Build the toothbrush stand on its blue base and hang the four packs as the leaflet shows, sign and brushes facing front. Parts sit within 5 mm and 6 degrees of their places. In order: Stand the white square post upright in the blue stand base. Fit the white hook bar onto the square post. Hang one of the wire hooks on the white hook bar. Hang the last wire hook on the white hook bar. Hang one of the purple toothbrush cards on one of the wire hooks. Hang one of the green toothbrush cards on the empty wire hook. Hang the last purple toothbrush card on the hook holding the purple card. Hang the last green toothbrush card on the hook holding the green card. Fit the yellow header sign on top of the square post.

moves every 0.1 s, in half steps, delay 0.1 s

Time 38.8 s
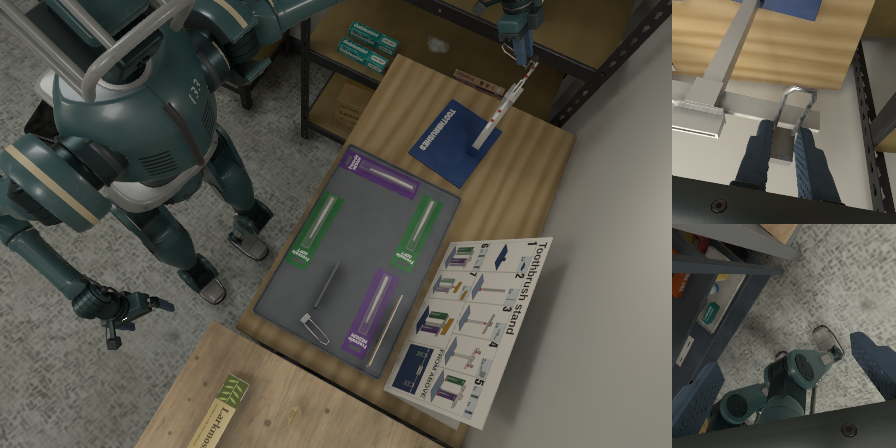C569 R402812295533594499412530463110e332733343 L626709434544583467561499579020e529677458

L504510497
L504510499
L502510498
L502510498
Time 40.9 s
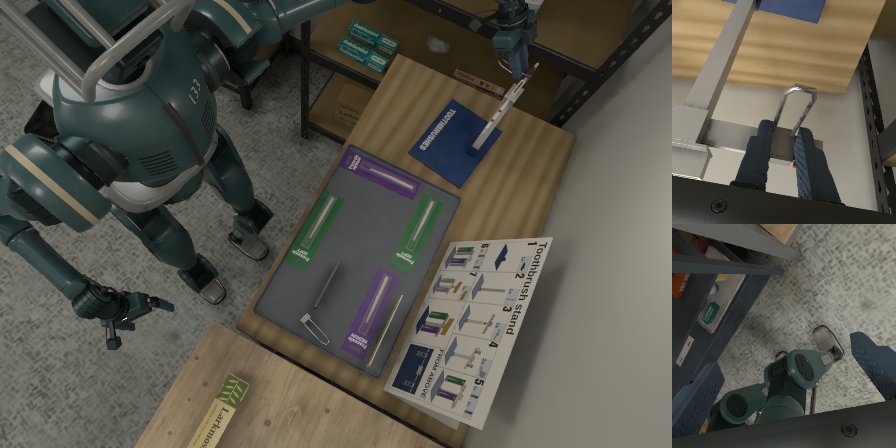C569 R402812295533594499412530463110e332733343 L628719433546582465561499579020e528681459

hold
hold
L498490504
L491474509
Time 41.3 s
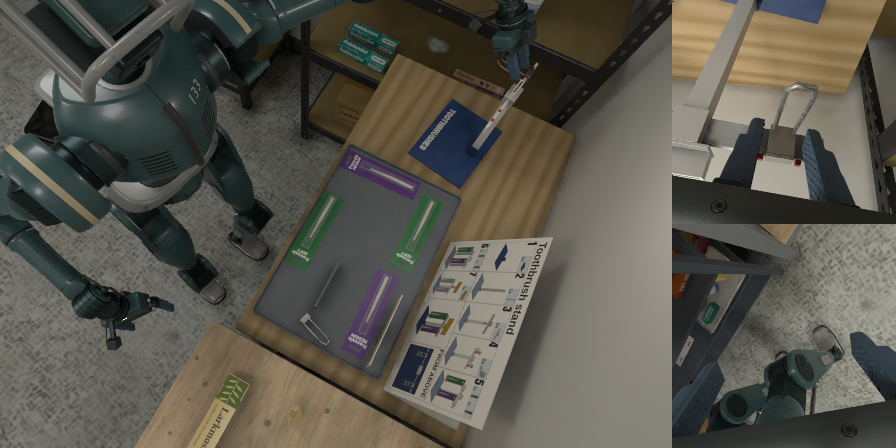C569 R402812295533594499412530463110e332733343 L628719433546582465561499579034e528681460

L482454512
L474434513
L465426488
L459432442
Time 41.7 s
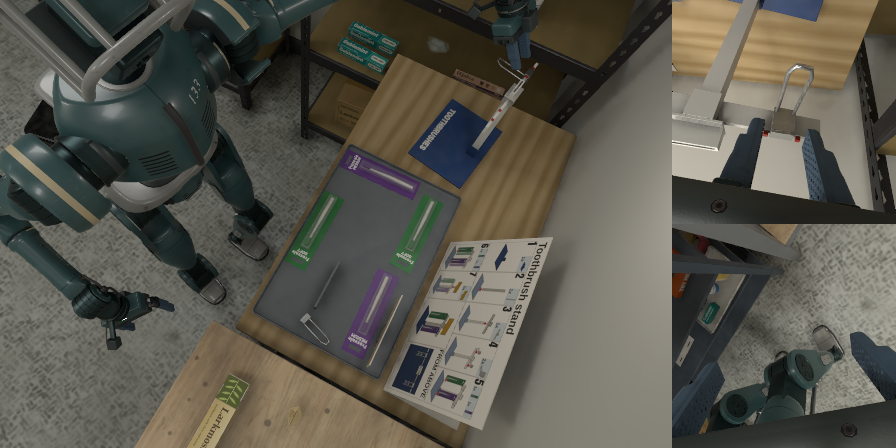C569 R402812295533594499412530463110e332733343 L624707435546582465561499579034e525678464

L454448404
L449472389
L444492384e500492500
L442504384
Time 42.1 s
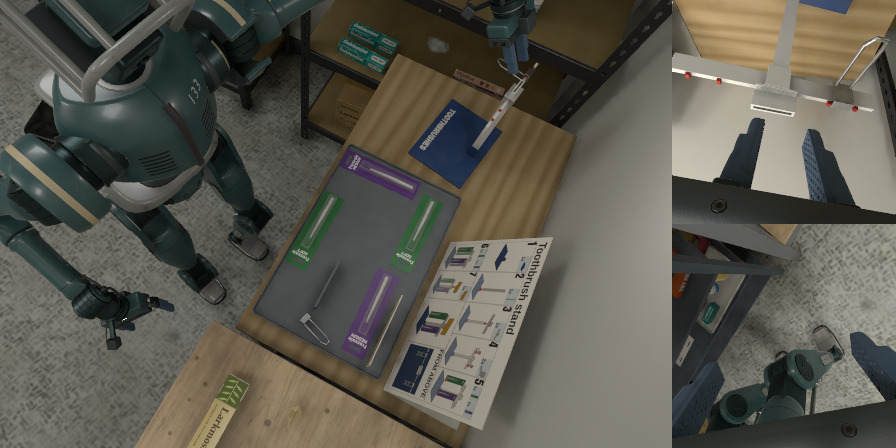C569 R402812295533594499412530463110e332733343 L613698415546582466561499579034e524677465

L440512386494498501500
L436520385485494504500
L435524391477490507500
L433528391469486510500
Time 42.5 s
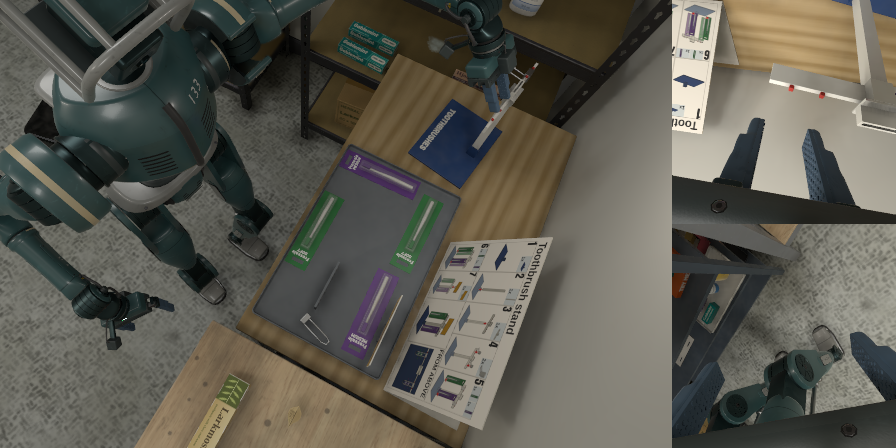C569 R402812295533594499412530463110e332733343 L600701390546580462558505581034e525678464

L431530393465484510500
L429532392461482509500e505504493
L428536396462476515500e510502487
L424540400464468528500e523502465
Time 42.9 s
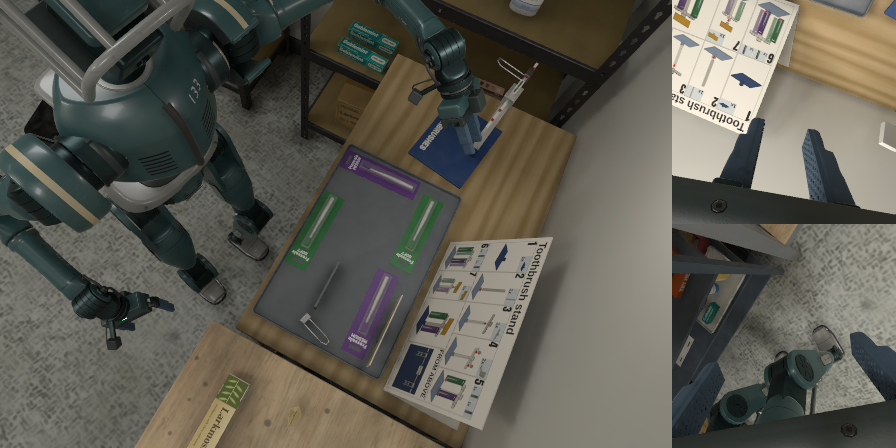C569 R402812295533594499412530463110e332733343 L585708367547571448546530583034e527679462

L425544406467460536500e528500453
L425546408469456540500
L423550410472454545500
L422552414478456550500
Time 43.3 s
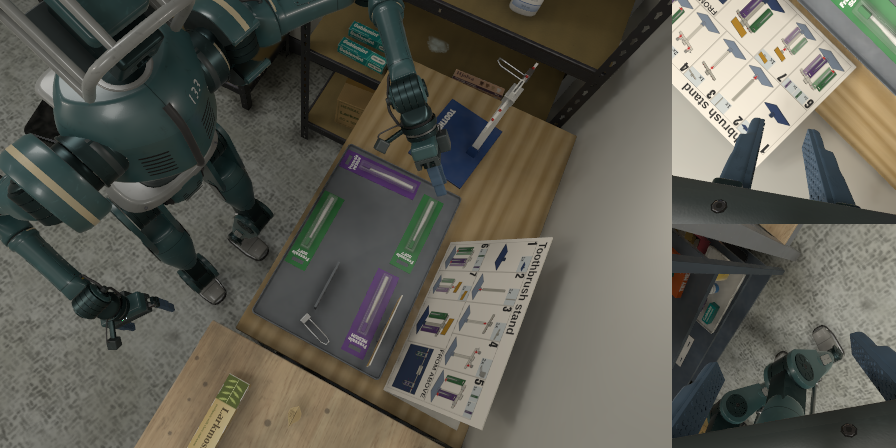C569 R402812295533594499412530463110e332733343 L569717347545570445510557581034e533679449

L421554420485458555500
L423556426493464558500e525510412
Re504494499 L422556428499468560500e520508408
L418556427502470563500e514516407
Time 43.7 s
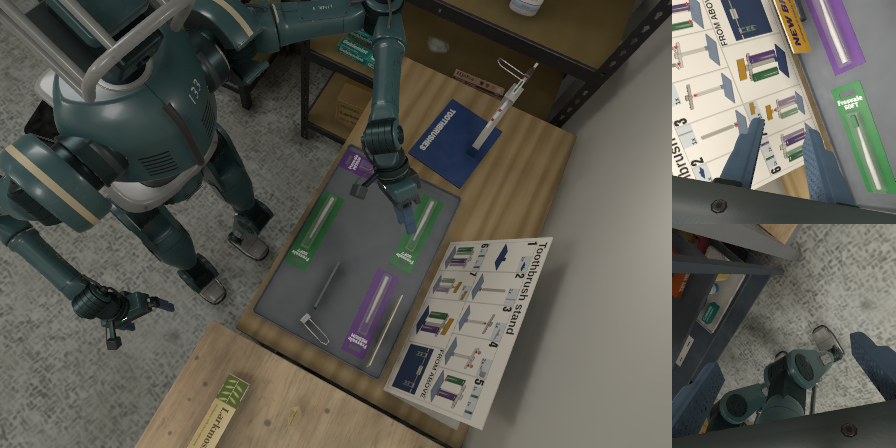C569 R402811295533594499412530462110e332732343 L552729330530581449464559572034e539682430

L414560427506476563500e507526408
L408560426510484564500
L404562426512494564500
L404562428514500564500
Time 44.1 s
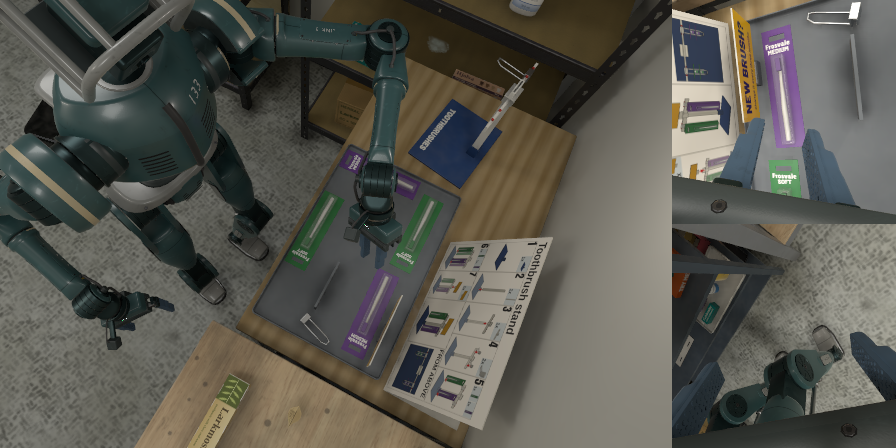C569 R402812295533594499412530463110e332733344 L533742314496590457431529567034e539689410

L406566430515504560500
L406568432513506556500
L417564441509504541500
L433560451505502523500
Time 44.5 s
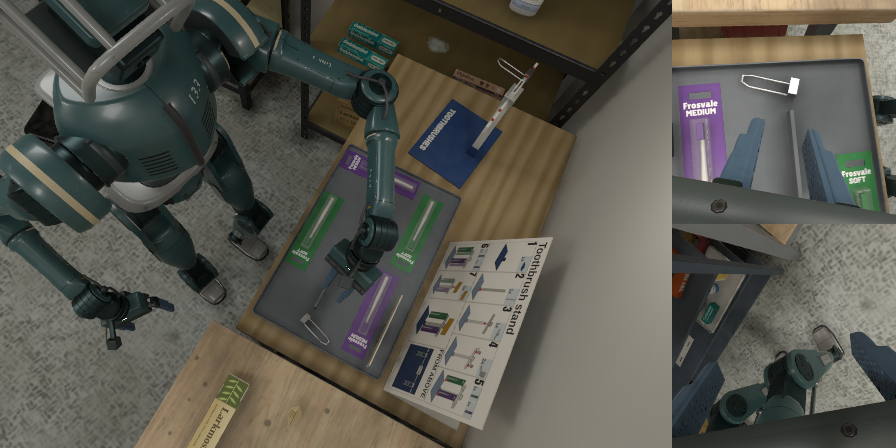C569 R402812295533594499412530463110e332733344 L513756299457584468429491570034e531703390

L456550464
L474542479
L489528491
hold
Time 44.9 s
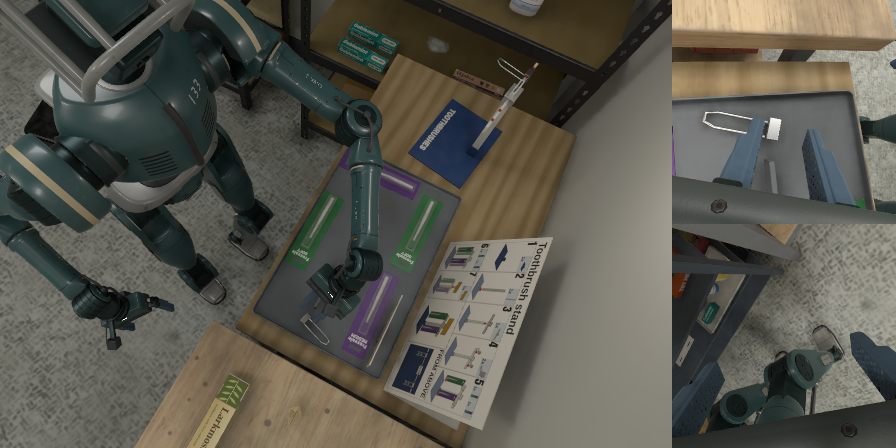C569 R402812295533594499412530463110e332733343 L504766293452582469430485570034e526708383

hold
hold
L500512500500500500490
L498528500502500500500
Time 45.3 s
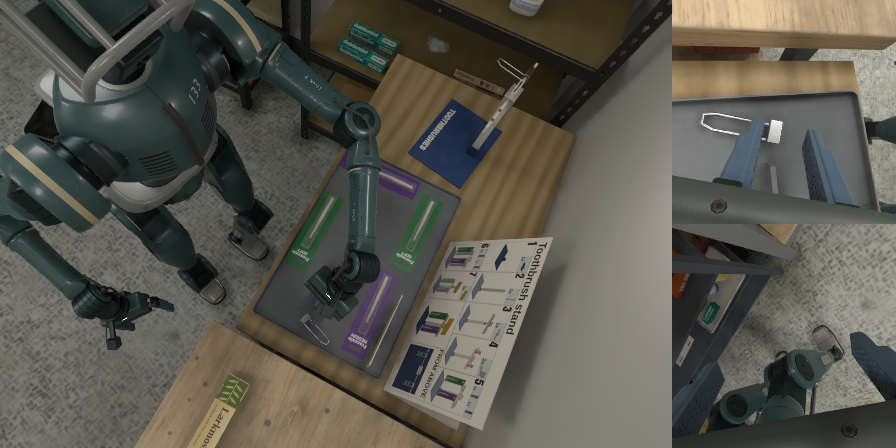C569 R402812295533594499412530463110e332733343 L504768293452582469430486570033e526708383

L496546500
L496554500
L496546500
L500526500
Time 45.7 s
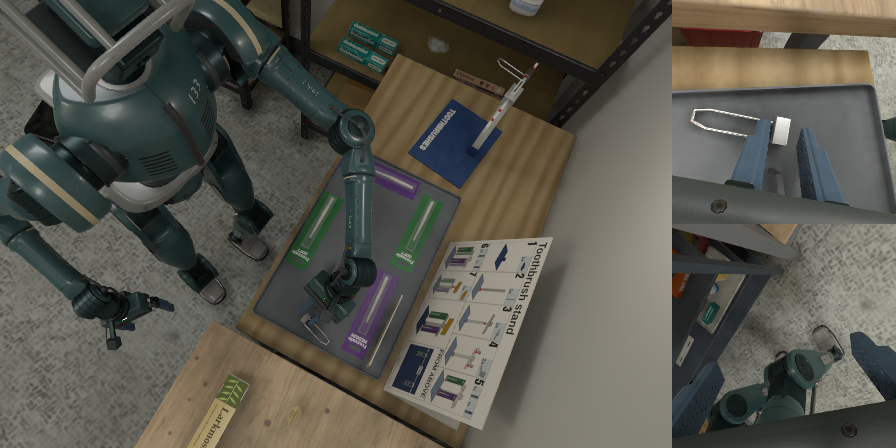C569 R402812295533594499412530463110e332733343 L503778293452582470430485570024e523713382

L500512500
hold
hold
L500498500500500500475
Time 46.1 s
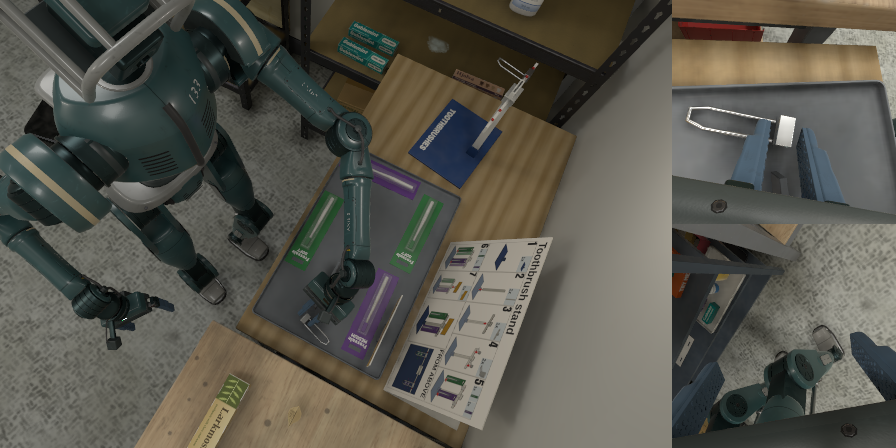C569 R402812295533594499412530463110e332733343 L503779293452582470430485570024e523714381

hold
hold
hold
hold
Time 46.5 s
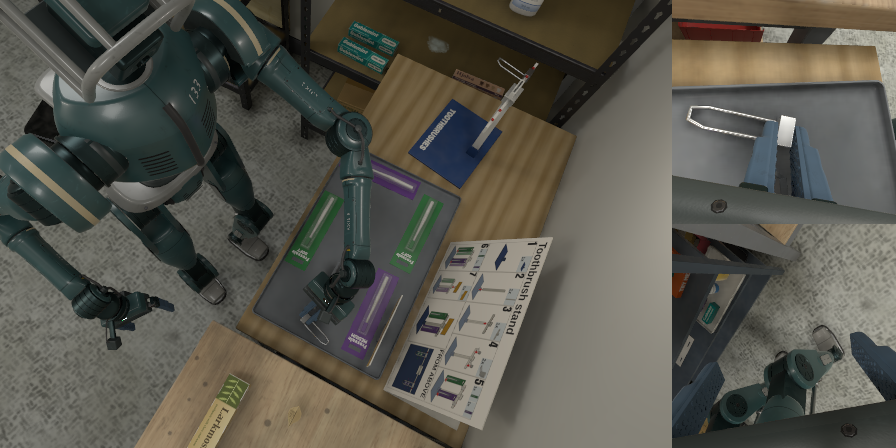C569 R402812295533594499412530463110e332733343 L503779293452582470430485570012e523714381

hold
L502482500
L502460502
L509438509
L519428523500504500500
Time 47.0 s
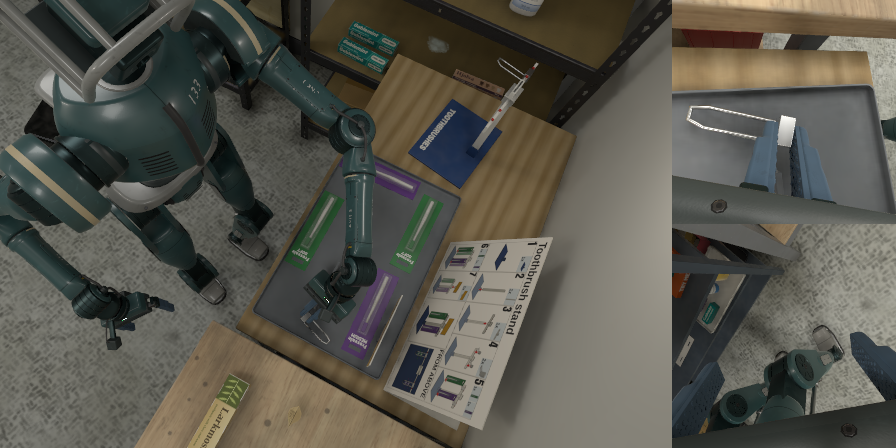C569 R402812295533594499412530463110e332733343 L504772293452582470430485570012e526710383

L542428548498518498500
L562436572495534495500
L574444586491548493500
L575450590489558489500
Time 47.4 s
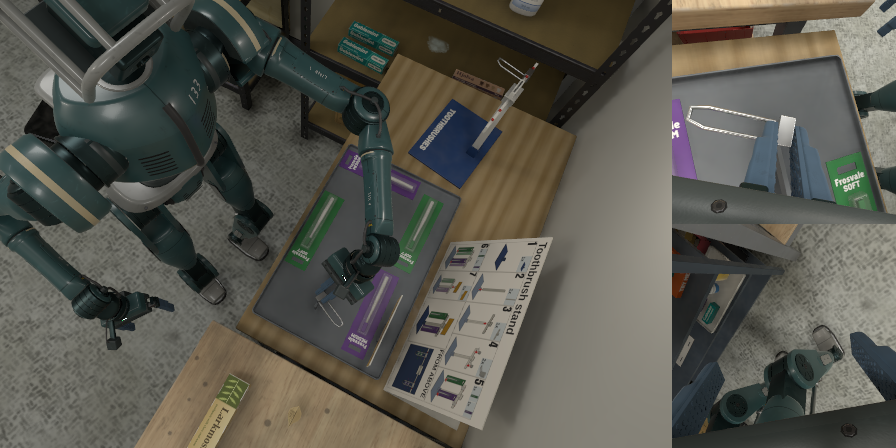C569 R402812295533594499412530463110e332733343 L516757307449583477446490584012e533703393

L575452590488562486500
L576456588490564485500
L574460586492566487500
L572460584493568489500
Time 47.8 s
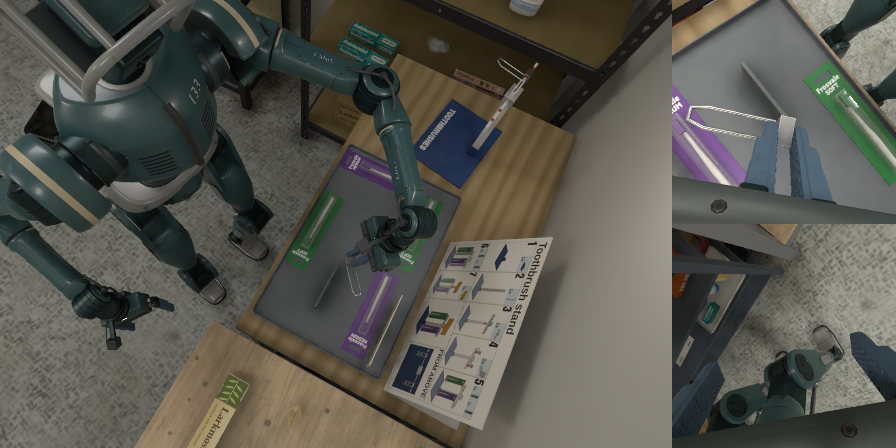C569 R402812295533594499412530463110e332733343 L532748326451587494490501599012e536696401

L569462579497568492500
L569462577497568492500
L565464575497568490500
L567464575499568490500e504450515
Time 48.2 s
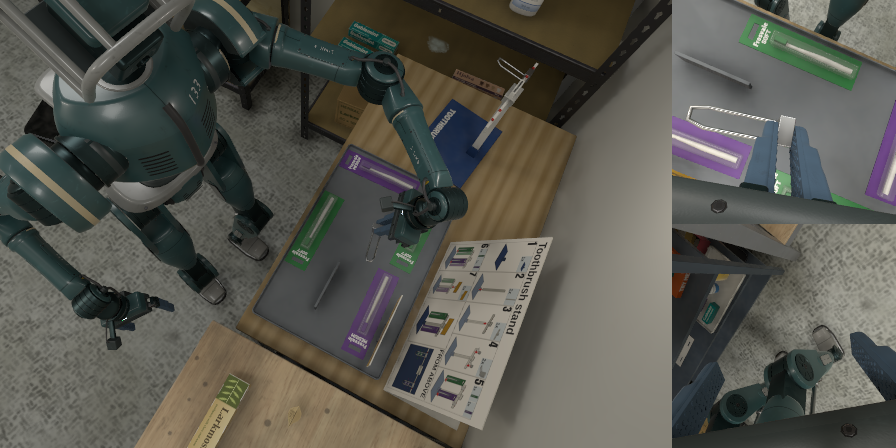C569 R402812295533594499412530463110e332733343 L546739342459590514539503592012e537689403

L566462573501566492500e503434510
L566460569501566494500e501432510
L566460569502568496500e497434512
L568460571504568497500e494436513
